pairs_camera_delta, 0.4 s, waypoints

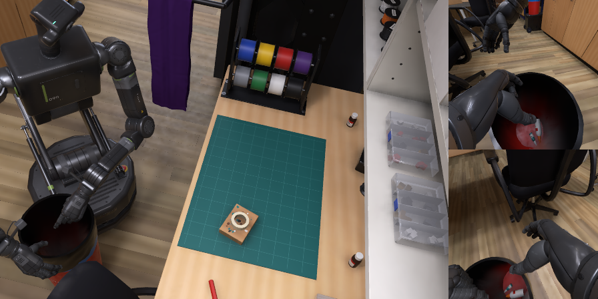R -601 370 1432, 29 11 95, 57 78 -27, 85, tips 15 -3 125, 21 97 126, 4 97 125, -13 97 121, -28 97 106. L -628 253 1584, -64 44 63, 13 -74 65, 55, tips 14 1 125, 15 -94 125, 6 -43 74, -10 -40 66, -21 -39 59. Camera 2030, 11 -62 -78

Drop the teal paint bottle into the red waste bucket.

R: position x=+0 y=+0 z=+0 rotation rx=+0.0 ry=+0.0 rz=+0.0 thumb thumb_x=+0 thumb_y=+0 thumb_z=+0 index index_x=+0 index_y=+0 index_z=+0 middle middle_x=+0 middle_y=+0 middle_z=+0 ring ring_x=+0 ring_y=+0 ring_z=+1 little little_x=+0 little_y=+0 little_z=+0 | L: position x=+4 y=-17 z=-23 thumb thumb_x=+0 thumb_y=+0 thumb_z=+0 index index_x=+0 index_y=+0 index_z=+0 middle middle_x=+0 middle_y=+0 middle_z=+0 ring ring_x=+0 ring_y=+0 ring_z=+0 little little_x=+0 little_y=+0 little_z=+0
